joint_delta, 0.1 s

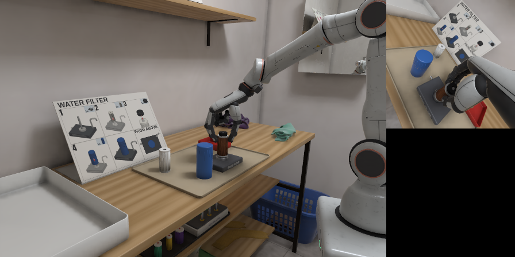R joints 36 2 114 26 51 -85, 538 -214 938, -1 0 -100, 98 19 -1, 34, tips 21 38 176, 34 93 178, 9 93 178, -14 57 85, -30 57 77. Torso joints 406. Base. Camera 282 806 1240, 34 -91 -25, -93 -35 2

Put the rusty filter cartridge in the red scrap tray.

R500482468457545529485t501513497i499494499m499494498r500501497l500501497 B500500500
